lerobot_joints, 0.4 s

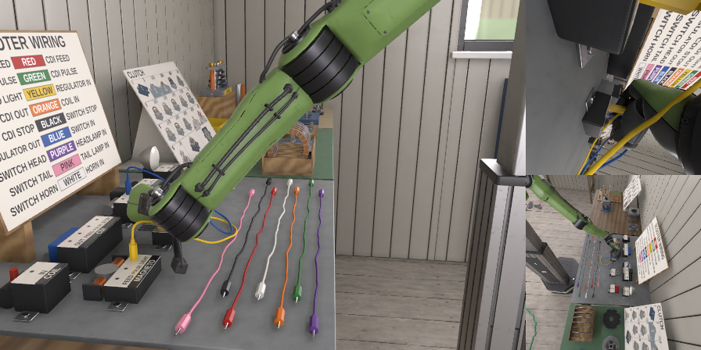R joints -19 48 37 -80 60, -81 -686 40, -93 7 -35, -10 -99 7, 0, tips 11 35 105, 19 54 106, 6 43 63, -10 43 56. Torso joints 816. Base. Camera 731 -371 358, -95 -16 -28, -17 99 0
{"j1.pos": -19.3, "j2.pos": 47.6, "j3.pos": 36.9, "j4.pos": -79.8, "j5.pos": 59.6, "grip.pos": 0, "thumb_x.pos": 10.7, "thumb_y.pos": 35.1, "thumb_z.pos": 105.0, "index_x.pos": 19.0, "index_y.pos": 54.4, "index_z.pos": 106.4, "middle_x.pos": 5.8, "middle_y.pos": 43.1, "middle_z.pos": 62.9, "ring_x.pos": -10.2, "ring_y.pos": 42.8, "ring_z.pos": 55.8, "t1.pos": 816.3, "forward.pos": 0.0, "left.pos": 0.0, "turn_left.pos": 0.0}

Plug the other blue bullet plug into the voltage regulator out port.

{"j1.pos": -10.8, "j2.pos": 47.9, "j3.pos": 25.5, "j4.pos": -77.9, "j5.pos": 56.4, "grip.pos": 0, "thumb_x.pos": 18.2, "thumb_y.pos": 43.8, "thumb_z.pos": 101.5, "index_x.pos": 20.0, "index_y.pos": 49.8, "index_z.pos": 102.9, "middle_x.pos": 6.5, "middle_y.pos": 43.7, "middle_z.pos": 66.2, "ring_x.pos": -10.2, "ring_y.pos": 41.3, "ring_z.pos": 59.8, "t1.pos": 815.5, "forward.pos": 0.0, "left.pos": 0.0, "turn_left.pos": 0.0}
